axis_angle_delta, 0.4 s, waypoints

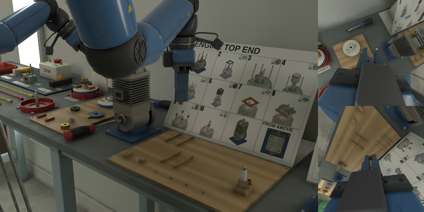R 525 -84 154, 1 -1 -100, 67 74 0, 9. L 578 295 189, 54 -40 -74, -60 -80 0, 24. Base. Camera -175 -603 415, 72 61 -31, 65 -76 0

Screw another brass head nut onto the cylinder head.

right position: 2.2 9.7 6.0; rotation: 0.01 0.00 1.00 34.9; gripper: 0.0
left position: -0.1 0.1 0.0; rotation: 0.01 0.01 1.00 0.5
base: 0.0 0.0 0.0
